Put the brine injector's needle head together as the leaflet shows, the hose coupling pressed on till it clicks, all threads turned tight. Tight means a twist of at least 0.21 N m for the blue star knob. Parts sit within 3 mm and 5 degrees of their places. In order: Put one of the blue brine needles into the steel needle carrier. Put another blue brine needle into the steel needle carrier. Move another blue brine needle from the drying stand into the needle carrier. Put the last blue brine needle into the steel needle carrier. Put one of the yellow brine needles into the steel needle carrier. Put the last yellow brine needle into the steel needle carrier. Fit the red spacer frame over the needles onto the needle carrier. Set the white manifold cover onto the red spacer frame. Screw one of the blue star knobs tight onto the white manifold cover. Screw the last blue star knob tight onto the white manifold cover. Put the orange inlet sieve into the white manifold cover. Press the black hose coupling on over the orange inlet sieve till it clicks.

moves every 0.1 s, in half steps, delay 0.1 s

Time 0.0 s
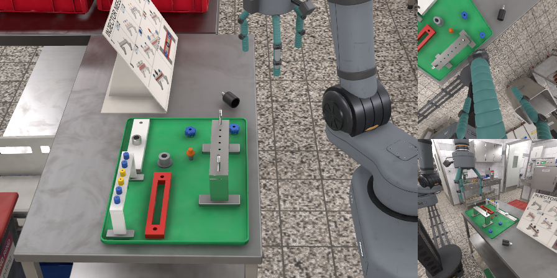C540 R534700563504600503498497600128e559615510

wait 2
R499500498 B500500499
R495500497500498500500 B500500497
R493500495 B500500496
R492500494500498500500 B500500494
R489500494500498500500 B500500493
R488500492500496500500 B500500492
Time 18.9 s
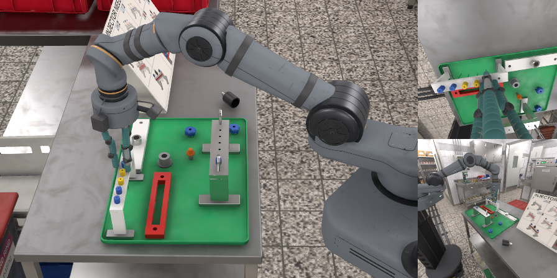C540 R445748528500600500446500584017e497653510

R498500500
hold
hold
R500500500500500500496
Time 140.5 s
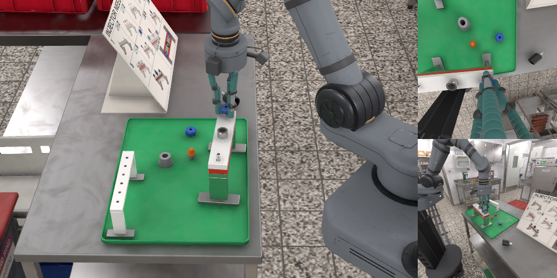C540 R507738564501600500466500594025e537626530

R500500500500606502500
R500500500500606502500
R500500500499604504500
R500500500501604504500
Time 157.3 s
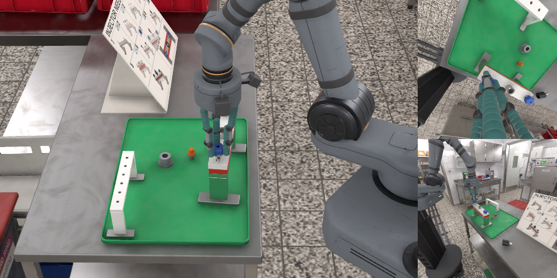C540 R501733521500600501408499538025e537617502

R500492500
R500490498
hold
hold
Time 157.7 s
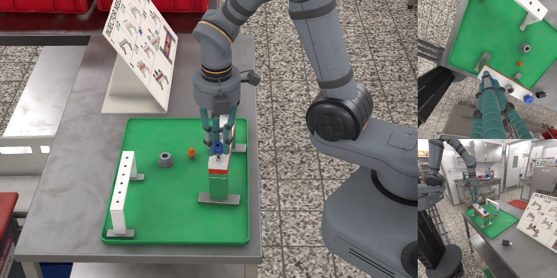C540 R501732521500600501408500538025e538616501

hold
R500500502
hold
R500502500
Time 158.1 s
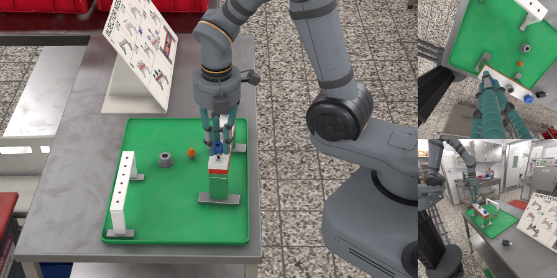C540 R501732521500600501408500538025e538616501

R498508500
R498514502
R500514502
R500514502
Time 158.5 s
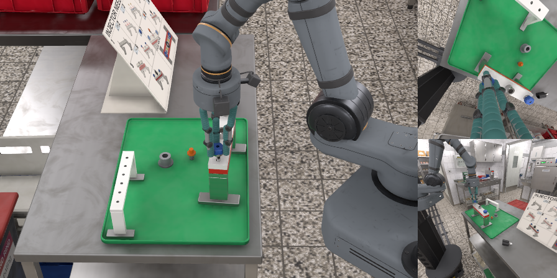C540 R501733521500600500408500538025e537617502

hold
hold
R500502500
R500494500
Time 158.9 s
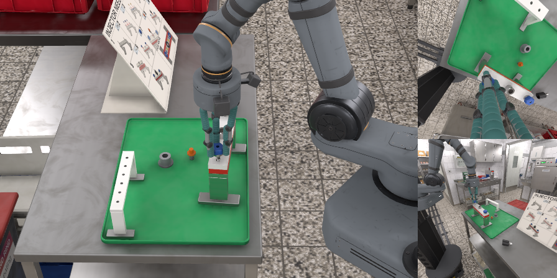C540 R501733521500600500408500538025e537617502

R500490500
hold
R502498500
hold
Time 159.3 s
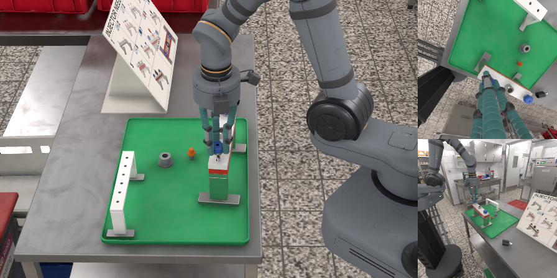C540 R501732521500600501408500538025e538616501

hold
hold
R500506500
R500512502
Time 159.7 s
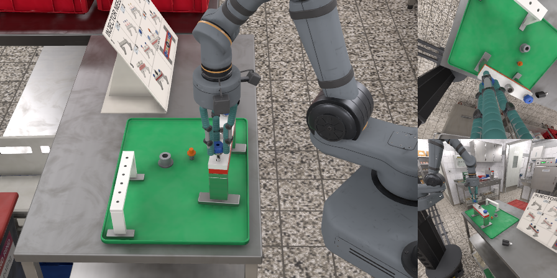C540 R501732521500600501408500538025e538616502

R498514502
R500512502
R500514502
hold
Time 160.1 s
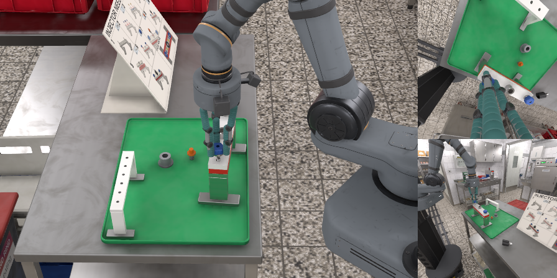C540 R501733521500600501408499538025e537617502

hold
R498502502
R500492502
R500490500
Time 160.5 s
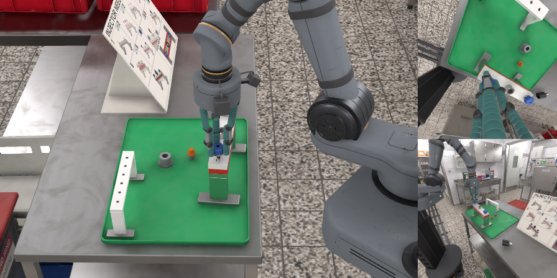C540 R501732522500600501408500538025e538617502

hold
hold
hold
hold
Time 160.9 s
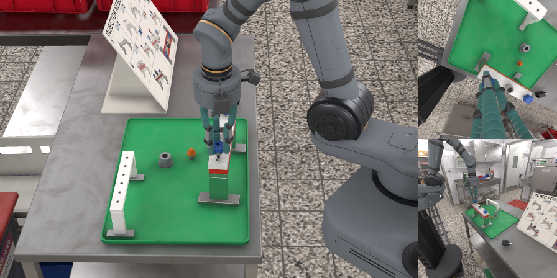C540 R501732522500600501408500538025e538616501

hold
R498506498
R496512497
R496514497
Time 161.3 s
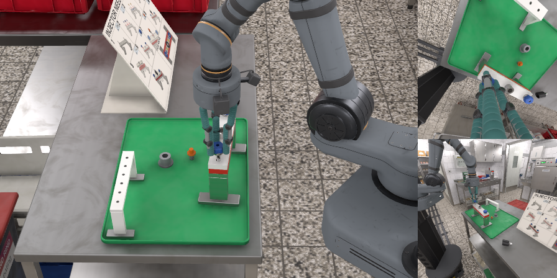C540 R501733521500600501408500538025e537617502

R500512500
R500514500
hold
hold
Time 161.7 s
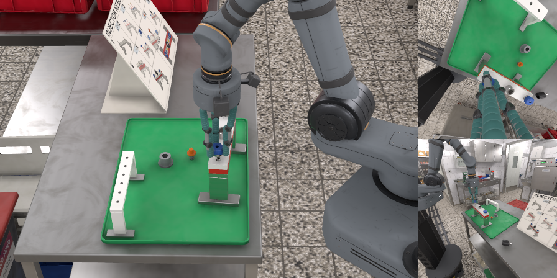C540 R501733521500600501408499538025e537617502

R500502500
R500492500
R500490500
hold
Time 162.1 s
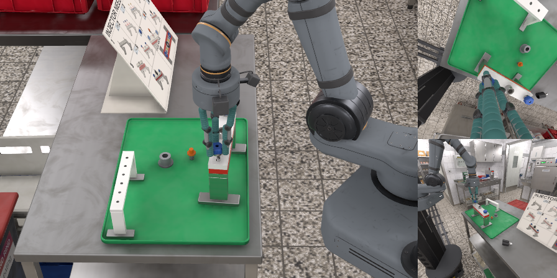C540 R501732521500600501408500538025e538616501

hold
hold
hold
hold
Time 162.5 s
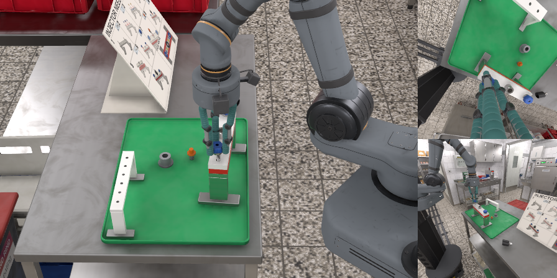C540 R501732521500600501408500538025e538616501

R502504500
R504510501
R504514501
R502514500
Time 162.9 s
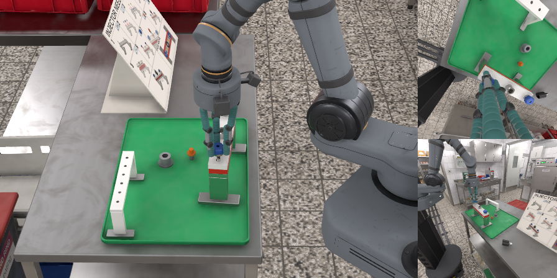C540 R501733521500600501408500538025e538616502

hold
hold
R502502500
R502492500
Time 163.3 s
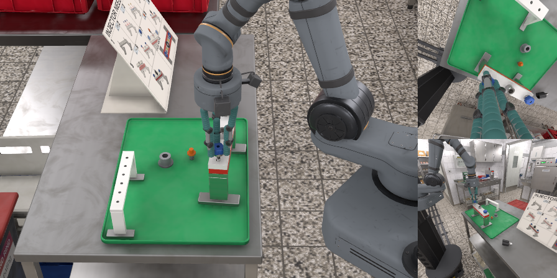C540 R501733521500600501408500538025e538616502

R502490500
hold
hold
hold
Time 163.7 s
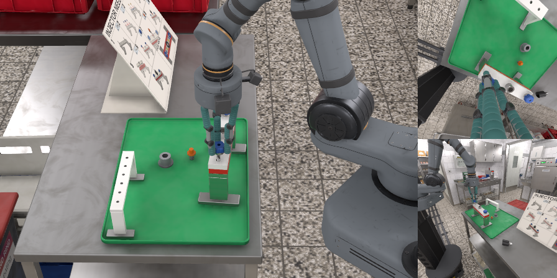C540 R502732521500600501408500538025e539616501

hold
hold
R498506498
R496512497
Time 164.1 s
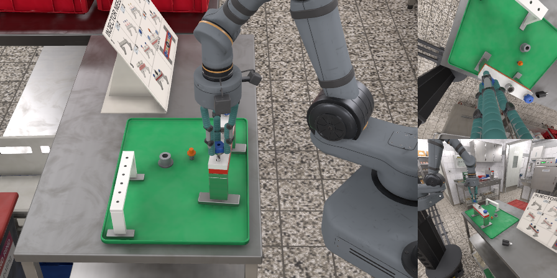C540 R502732521500600501408500538025e538616502

R496514497
R498512498
R500508500
hold
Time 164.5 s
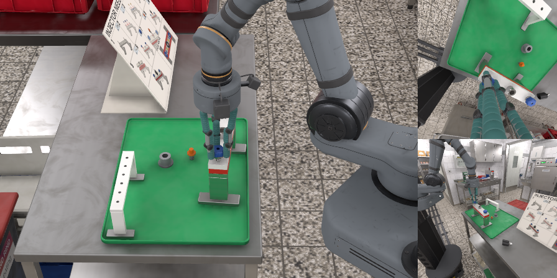C540 R501735521500600501408500538025e537617502

hold
R500510500
R500518500500508500500
R500514500498544500500
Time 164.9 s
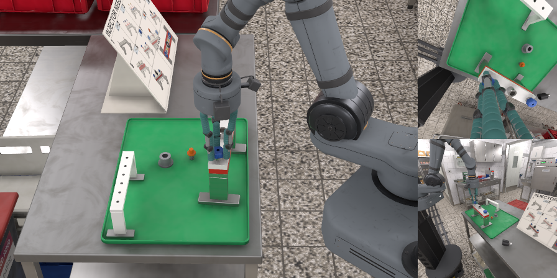C540 R501736521500600501408500540025e535617503

R498508500498582502500
R498508500500602502500
R498508500498608502500
R498508500498608502500
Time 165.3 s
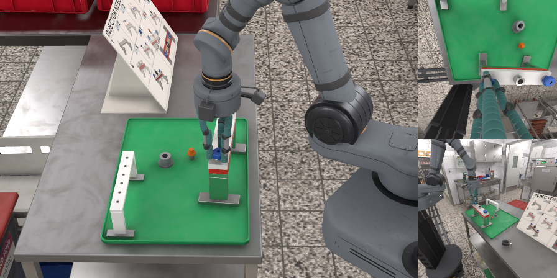C540 R501736521500600501455500589025e534618501

R500508500500606502500
R500508500500606502500
R500508500498608502500
R500508500500608502500
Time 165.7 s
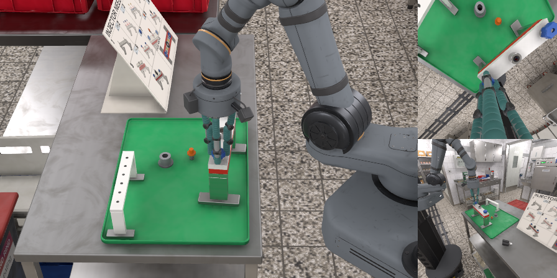C540 R501736521501600500531499595025e533618499

R500508500500608502500
R500508500499608504500
R500508500499608504500
R500508500500608502500
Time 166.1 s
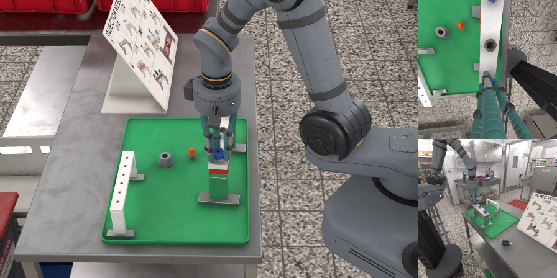C540 R501736521500600500590500544025e532618496

R500508500500608502500
R500508502500606502500
R500508502500606502500
R500508502500608502500
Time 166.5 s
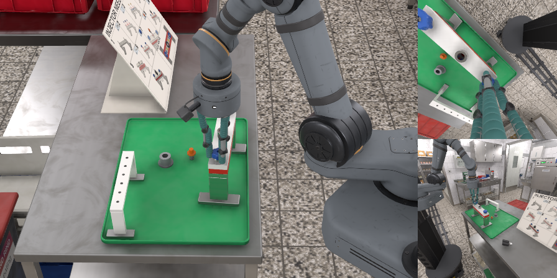C540 R501736521501600500595499468025e531619494

R500508502499608504500
R500508502499608504500
R500508502500608502500
R500508502500606502500
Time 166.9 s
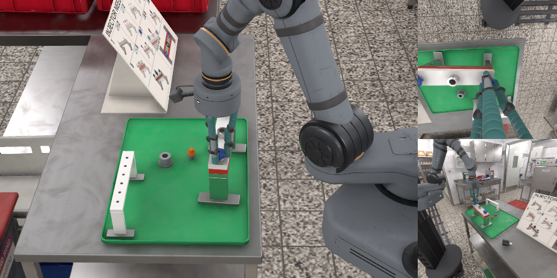C540 R501737521500600500543500410025e531620493

R500508502500606502500
R500508502500608502500
R500508502500600502500
R502508502500564502500
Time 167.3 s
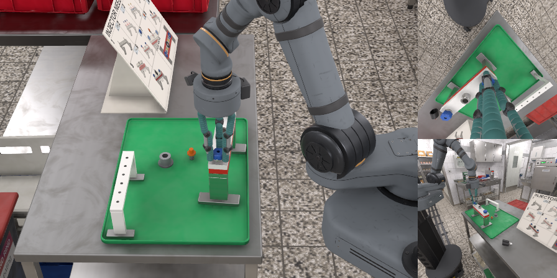C540 R501737521500600500469500405025e530621491

hold
hold
hold
R500508502500494500512
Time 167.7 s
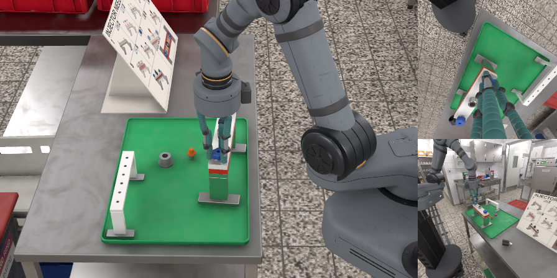C540 R501737521500600500459500409025e530621491

R500508502500480500500
R500506502500446500500
R500500500500414500500
R502498498502398500500e502498498
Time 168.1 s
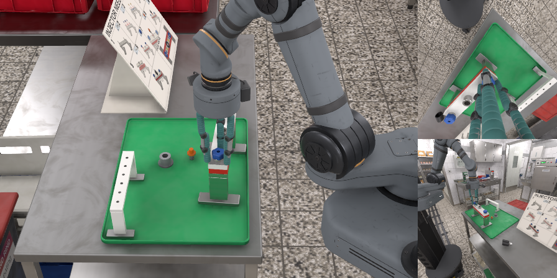C540 R501738521501600500495500400037e530621492

R500500500502394500500
R500500500500396500500
R500500500500394500500
R500500502500396500500
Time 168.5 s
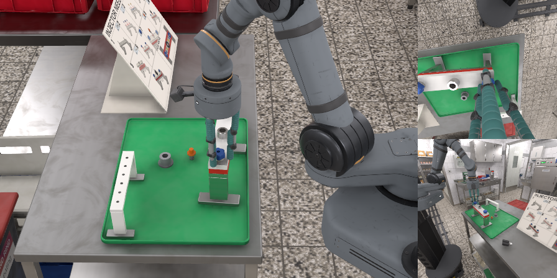C540 R501737521500600500568501426037e531620493

R500500500500396498500
R500500500500394498500
R500500500500396500500
R500500500500396500500
